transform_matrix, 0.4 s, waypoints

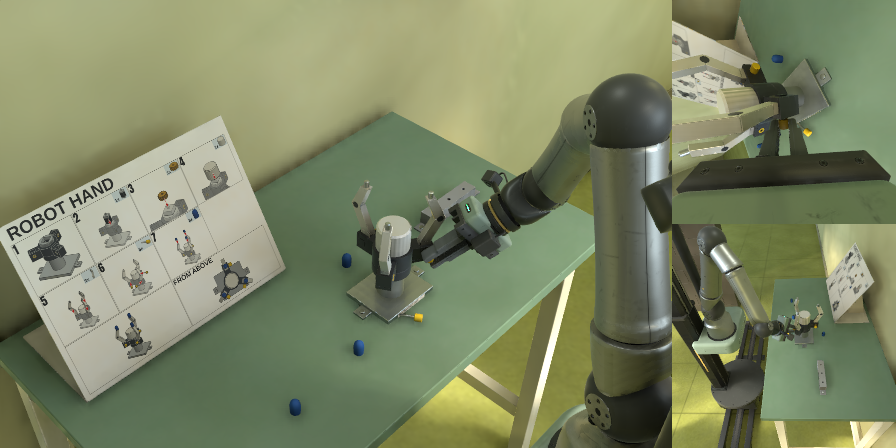R 442 -88 98, 50 58 -64, -32 -56 -77, 12. Base. Camera -166 775 1073, 53 -54 -65, -72 -70 0
matrix: 0.803 -0.318 0.505 0.442 -0.589 -0.559 0.584 -0.088 0.097 -0.766 -0.636 0.098; gripper: 0.012
base: 0.000 0.000 0.000

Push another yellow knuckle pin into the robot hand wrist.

matrix: 0.801 -0.319 0.507 0.450 -0.590 -0.559 0.582 -0.093 0.098 -0.765 -0.636 0.098; gripper: 0.000
